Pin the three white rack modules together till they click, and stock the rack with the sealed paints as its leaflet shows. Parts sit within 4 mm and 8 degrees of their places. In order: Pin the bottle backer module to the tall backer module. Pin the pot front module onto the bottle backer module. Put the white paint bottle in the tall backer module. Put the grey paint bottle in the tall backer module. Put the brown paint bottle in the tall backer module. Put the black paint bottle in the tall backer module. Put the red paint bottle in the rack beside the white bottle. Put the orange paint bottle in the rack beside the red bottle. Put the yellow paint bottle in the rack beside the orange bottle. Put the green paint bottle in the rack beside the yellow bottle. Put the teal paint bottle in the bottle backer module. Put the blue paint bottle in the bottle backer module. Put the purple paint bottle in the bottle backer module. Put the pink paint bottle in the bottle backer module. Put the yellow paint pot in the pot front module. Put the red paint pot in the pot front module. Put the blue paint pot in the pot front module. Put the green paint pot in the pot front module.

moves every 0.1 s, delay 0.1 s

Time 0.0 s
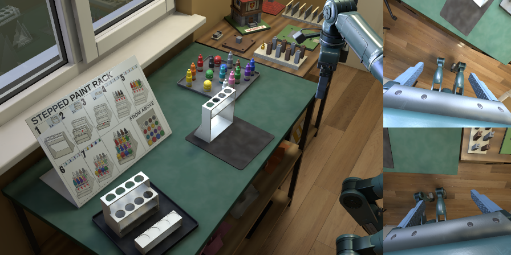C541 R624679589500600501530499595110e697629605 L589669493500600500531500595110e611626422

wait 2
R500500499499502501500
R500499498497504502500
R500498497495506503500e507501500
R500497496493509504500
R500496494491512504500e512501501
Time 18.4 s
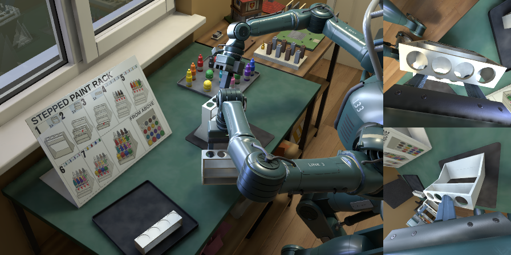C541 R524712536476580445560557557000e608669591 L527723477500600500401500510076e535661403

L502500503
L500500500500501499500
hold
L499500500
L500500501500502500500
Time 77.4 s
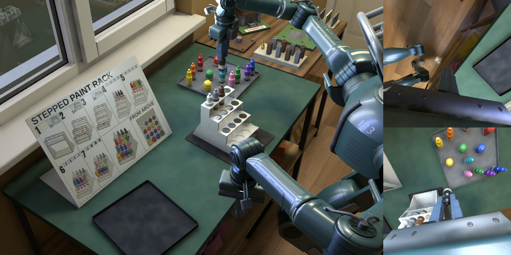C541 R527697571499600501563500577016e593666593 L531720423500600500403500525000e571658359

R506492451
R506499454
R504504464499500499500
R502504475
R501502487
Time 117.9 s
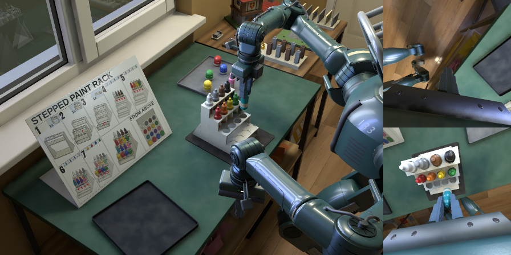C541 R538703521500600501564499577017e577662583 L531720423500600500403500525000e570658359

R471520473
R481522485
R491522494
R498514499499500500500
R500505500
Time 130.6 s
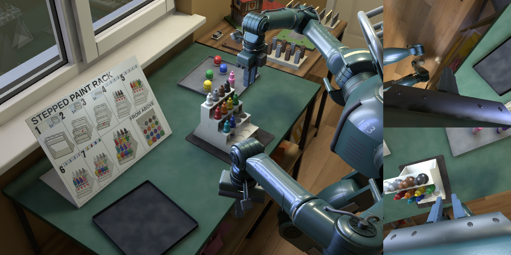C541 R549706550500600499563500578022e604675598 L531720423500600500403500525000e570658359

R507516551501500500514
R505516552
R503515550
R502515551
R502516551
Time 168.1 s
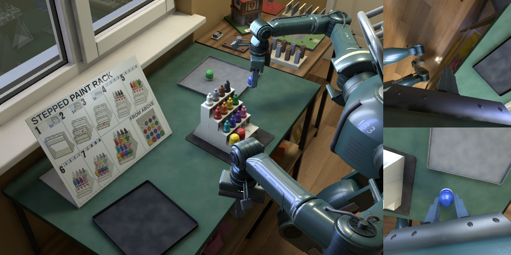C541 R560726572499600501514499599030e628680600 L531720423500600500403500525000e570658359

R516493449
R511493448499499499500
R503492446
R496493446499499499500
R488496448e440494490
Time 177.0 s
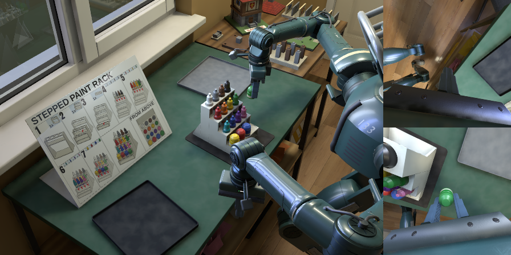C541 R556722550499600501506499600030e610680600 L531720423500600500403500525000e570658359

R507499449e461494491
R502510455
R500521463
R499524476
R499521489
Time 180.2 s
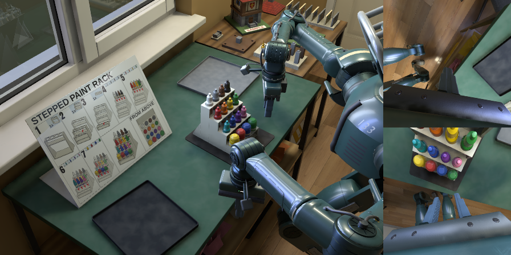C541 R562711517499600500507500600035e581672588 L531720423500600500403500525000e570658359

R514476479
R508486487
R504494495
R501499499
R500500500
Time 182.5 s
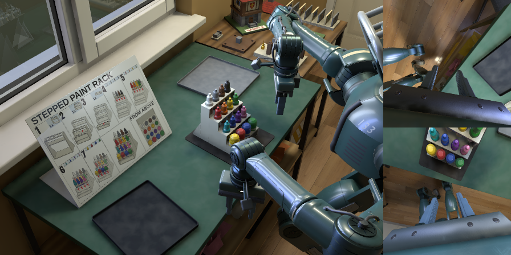C541 R566704511500600500507500600045e575667583 L531720423500600500403500525045e570658359

done
